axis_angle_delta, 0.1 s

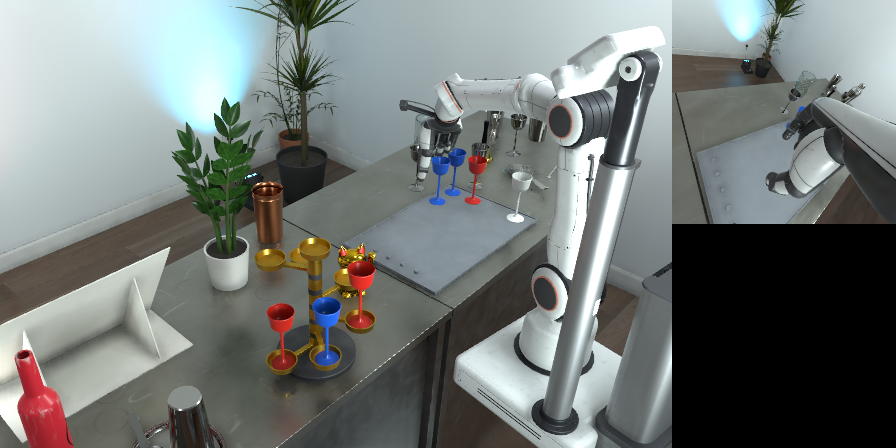R 640 -141 269, 8 14 -99, 71 -70 -4, 47, tips 21 19 176, 22 113 178, 9 62 105, -14 57 94, -31 56 84. Base. Camera -532 1072 1115, 67 -52 -53, -61 -79 0

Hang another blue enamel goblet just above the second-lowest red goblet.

position: 3.2 -5.2 -1.3; rotation: 0.25 -0.89 0.38 2.6; thumb: 0.0 0.0 0.0; index: 0.0 0.0 0.0; middle: 0.0 0.0 0.0; little: 0.1 0.0 0.0
base: 0.0 0.0 0.0
